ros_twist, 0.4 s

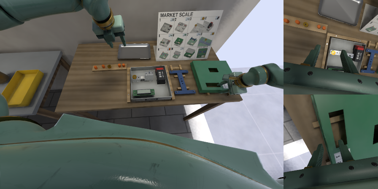R 505 -416 58, 25 5 -97, 95 19 25, 40. L 518 204 266, 35 -3 -94, 22 -97 11, 54. Base. Camera 123 11 566, 44 8 -90, 19 -98 0

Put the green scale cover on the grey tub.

right_twist: {linear: {x: 0.005, y: 0.000, z: -0.019}, angular: {x: 0.00, y: 0.00, z: 0.00}}
right_gripper: {position: 0.040}
left_twist: {linear: {x: 0.000, y: 0.000, z: 0.000}, angular: {x: 0.00, y: 0.00, z: 0.00}}
left_gripper: {position: 0.054}
cmd_vel: {linear: {x: 0.000, y: 0.000}, angular: {z: 0.000}}
